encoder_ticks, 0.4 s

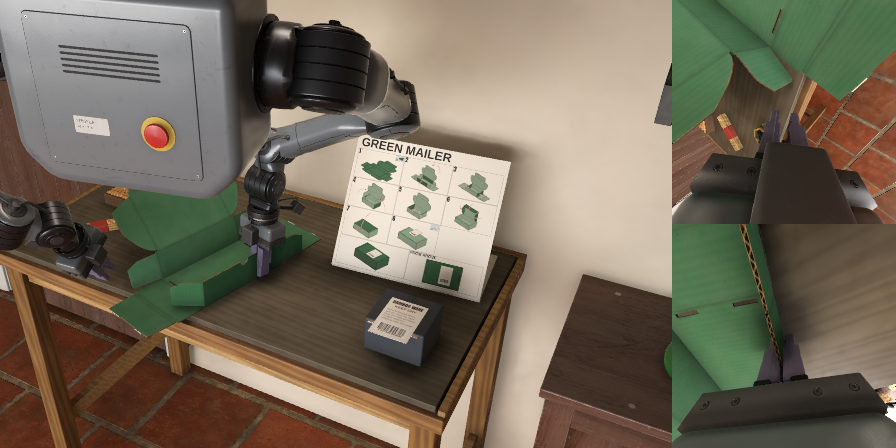R joints 62 12 -108 83 -61 -19 7, 356 -19 37, -7 6 -100, -47 -88 -2, 7. L joints 4 68 -93 125 47 -43 -43, 215 275 73, 54 -5 -84, -83 11 -54, 14. Torso joints 572. Base. Camera -844 -468 927, 83 19 -52, 24 -97 2
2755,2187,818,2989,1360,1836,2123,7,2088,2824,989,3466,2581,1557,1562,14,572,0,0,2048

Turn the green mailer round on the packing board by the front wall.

2699,2208,828,3104,1351,1733,2342,1,2132,2942,993,3450,2398,1711,1613,14,570,0,0,2048
